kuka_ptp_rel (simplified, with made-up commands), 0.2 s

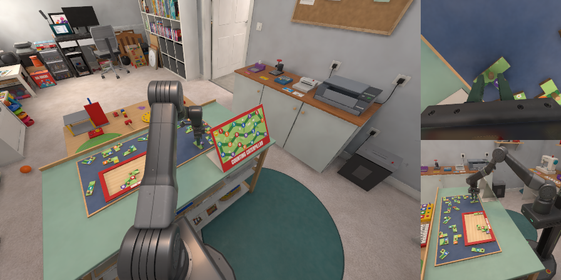R joints 37 68 56 0 56 -97, 539 -448 808, 0 0 -100, 86 -50 0, 25. Torso joints 492. Base. Head -38 44. Camera -102 -53 1538, 57 -44 -69, -61 -79 0

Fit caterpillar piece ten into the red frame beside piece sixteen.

PTP_REL {A1 0.00, A2 0.99, A3 -0.21, A4 0.00, A5 -0.79, A6 0.00}
